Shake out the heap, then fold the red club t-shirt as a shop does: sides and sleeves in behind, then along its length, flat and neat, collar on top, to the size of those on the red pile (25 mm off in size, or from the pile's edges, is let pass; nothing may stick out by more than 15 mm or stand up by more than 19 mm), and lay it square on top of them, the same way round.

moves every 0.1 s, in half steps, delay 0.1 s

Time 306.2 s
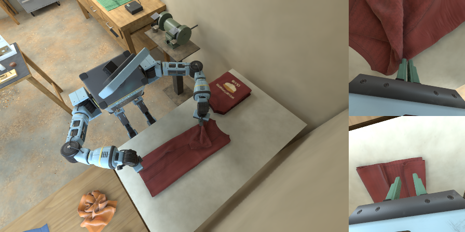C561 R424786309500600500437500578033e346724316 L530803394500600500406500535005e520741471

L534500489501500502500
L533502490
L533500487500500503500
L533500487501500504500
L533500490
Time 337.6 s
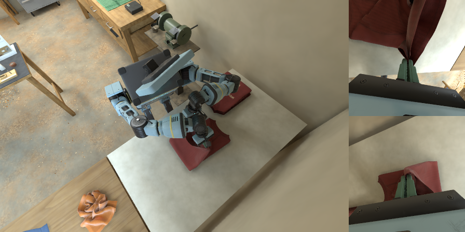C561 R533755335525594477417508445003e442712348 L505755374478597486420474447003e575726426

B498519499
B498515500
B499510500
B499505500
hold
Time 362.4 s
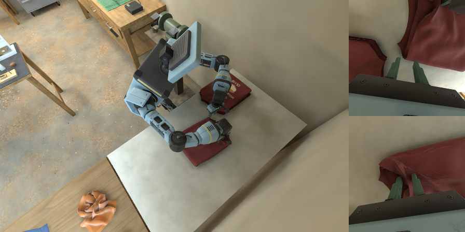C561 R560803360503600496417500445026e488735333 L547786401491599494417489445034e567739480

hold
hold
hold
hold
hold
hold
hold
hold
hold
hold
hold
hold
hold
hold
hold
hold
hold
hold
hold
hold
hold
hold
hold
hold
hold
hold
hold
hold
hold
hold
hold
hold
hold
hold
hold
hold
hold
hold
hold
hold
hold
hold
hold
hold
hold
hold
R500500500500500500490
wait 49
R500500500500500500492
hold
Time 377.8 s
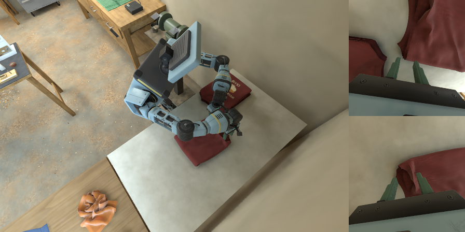C561 R572789360498597478418486445051e500728347 L548786401491599494417489445034e567739480

R500500500
hold
L500502500500500500503
R503506498 L498508501498500501500
R508512497500500503497 L495516504498500504504
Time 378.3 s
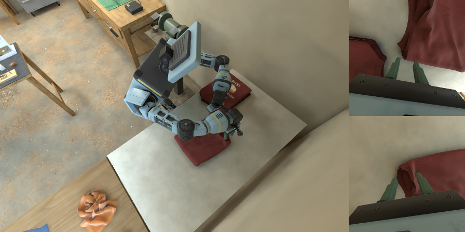C561 R572789360498597478417486446051e500728347 L547787401491599494417489445037e567739480

R510520497499500506500 L494526505496500505500
R512524496498500507500 L491534504496500505503e504518515
R514528495498500507500 L491538504495500506500
R514526492496500505500 L491538504495500506500
R511520494498500504500 L491530504496500505500
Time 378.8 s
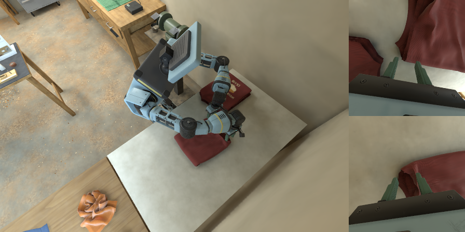C561 R575795359493597476418481446048e504732353 L545795402485598490418482446044e567745484

R508516497500500503500 L492522503498500504500
hold
hold
L500500500
hold
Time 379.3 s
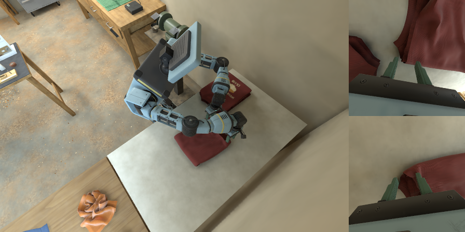C561 R576797358492597476418479446048e506734356 L544799403483598489418480446044e567748485

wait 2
R497500500498500501504 L500504500500500503500
R494502499498500501511 L500510500498500504497
R494506499498500501500 L501518502496500505500
R494510499500500503500 L501522502496500505500
R496518501500500503500 L500522500
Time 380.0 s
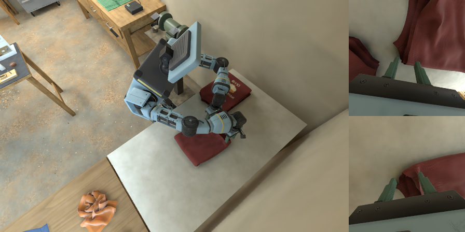C561 R575799358490596475419478446059e505734355 L544802403480597487419476446041e567751486

R498522501 L499522498
R500524500 L499518498
R502524499 L500512500
R500520500 L500508500
R500514500 L500506500
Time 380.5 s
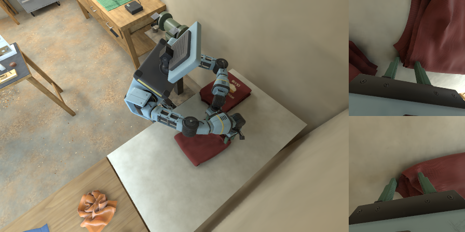C561 R575804358490596475419477446059e506738356 L544806403479597487419476446041e567753486

R500508500
hold
hold
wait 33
R499502498 L500502500
R499504498
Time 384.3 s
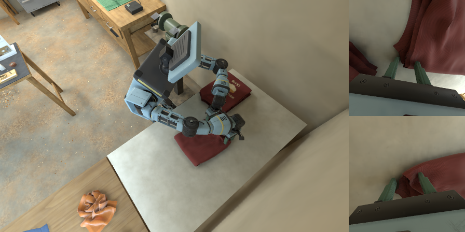C561 R575806358490596475419477446059e506738356 L544807403479597487419476446041e567753486

L500504500
R500504500 L500504500
R502504499 L497504500
R500504497 L499504498
R499504498 L499504498
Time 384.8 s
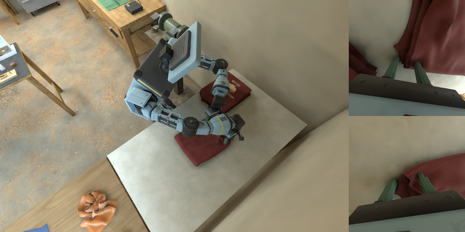C561 R575807358490596475419477446059e506739356 L544808403479597487419475446041e567754486

R499504498500500500495 L500504500500500500496
R498504497
R495504496498500501495 L497502500500500500495
L496502498
R495502496500500500491 L498502497500500500497
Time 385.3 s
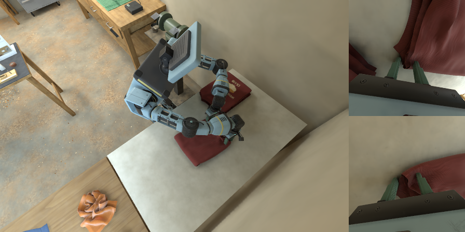C561 R575807358490596474419477446049e505739355 L544808402480597487419476446034e567754486

R495502496 L498502497
R496500498500500500496 L498502497500500500496
R496502498
R498502497500500500494 L499502498500500500497
R496502495
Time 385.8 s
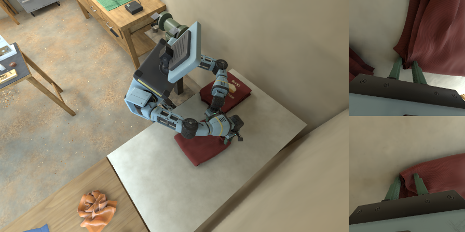C561 R573807357490596474419477446031e504739354 L543808402479597487419475447025e566754486

R495502496500500500495 L499502498500500500496
L497502500
R496504498500500500493 L497502500500500500496
L499502498
R496502495500500500494 L499504498500500500495
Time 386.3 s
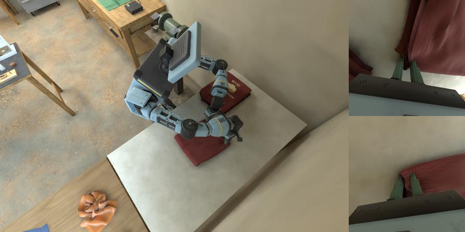C561 R572807356490596474419478446020e504738352 L542808401479597486419475447019e566754485

R496504495 L499504498
R496504495501500502492 L499504498502500499492
R499504498501500502492 L499502498502500499492
R499506498500500500495 L501506502500500500495
L501506502500500500495
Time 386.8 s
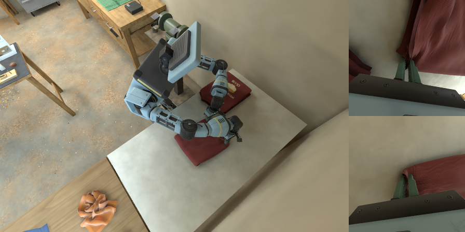C561 R572806356490596474419477446007e503738351 L541807401480597486419475447008e566754485

R501508502
R503506500 L503504500
hold
hold
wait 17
R500500500502500499500 L501498502502500499500
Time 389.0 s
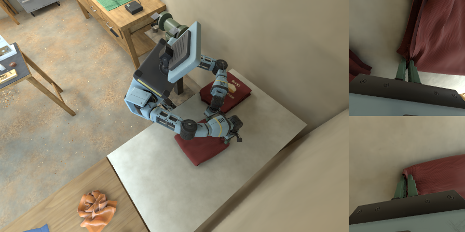C561 R572806356490596474419477446007e503738351 L541807401479597486419475447008e566754485

R498490501503500498500 L500488500503500498500
R497478500505500496500 L499478498506500495500
R496468498505500494500 L498470497508500494500
R495462496505500494500 L496462495505500494500
R496464498505500494500 L496462498505500494500
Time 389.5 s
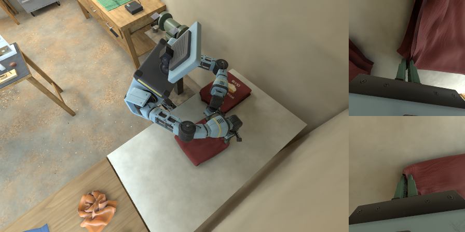C561 R571799355495597478418483446007e500734346 L541799400484598490418481446007e566749482

R496464498504500495500 L496462498505500494500
R495464496504500495500 L495462496504500492500
R494464495505500494500 L495462496506500491500
R493462498505500494500 L494462495507500492500
R493462498505500494500 L494464495505500494500
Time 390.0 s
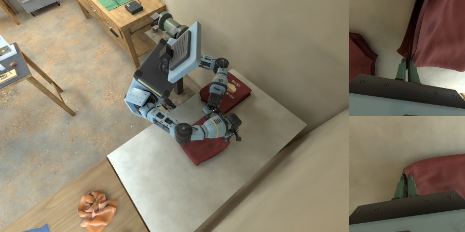C561 R569789354500598482417490445007e495729341 L540790399491599495417490445007e565742477

R495464496505500494500 L493466498505500494500e494468482
R495472496504500495500 L494472499504500495500
R496480498 L496480498504500495500
L497490500
L500496500
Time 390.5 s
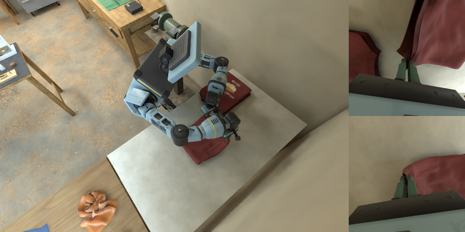C561 R568783354504599484417494445007e492725338 L538783399496600498417495445007e564736473

R500500500
hold
R500500500500500497500
R500500500
R500500500500500500500
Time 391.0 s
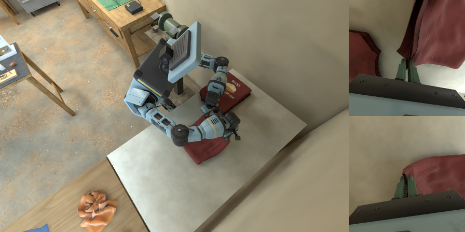C561 R568783354505599484417495445007e492725337 L538783399496600498417495445007e564736473

hold
R500500500
hold
R499494498 L497494500
R499484498502500499500 L497484500500500497500
R496470498502500496500 L496472498502500496500
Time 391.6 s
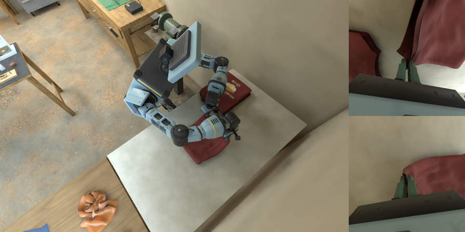C561 R568781354505599485417495445007e491725337 L538782399496600498417496445007e564735473

R493458498504500495500 L494458499502500496500
R493450500505500494500 L493450500504500495500
R492448503504500492500 L493446500502500493500
R492448503502500493500 L492448503502500493500e491454492
R492448503504500495500 L494446505505500494500
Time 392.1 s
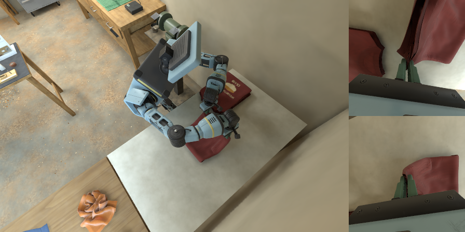C561 R566770354510599488417502445007e487719334 L537770399501600500417501445007e562726470

R494446505505500494500 L494446505505500494500e485440494
R494448505505500494500 L492448506504500495500e486436501
R495448506505500494500 L493448508504500495500e484440502
R496448511505500494500 L494448509505500494500e481438504
R496448511504500495500 L494448512504500492500e478434507
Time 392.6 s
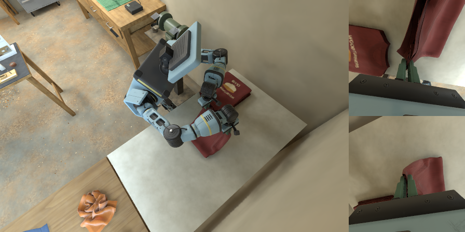C561 R565755355516598492417509445007e483714333 L535756400506600504417508445007e558710470

R495448514504500495500 L495448514504500492500e480442510
R495448516504500492500 L495448516505500494500e482456506
R495450516504500492500 L496450518504500495500e486466508
R496454515504500495500 L498454517504500495500
R498464514504500495500 L498464514504500495500
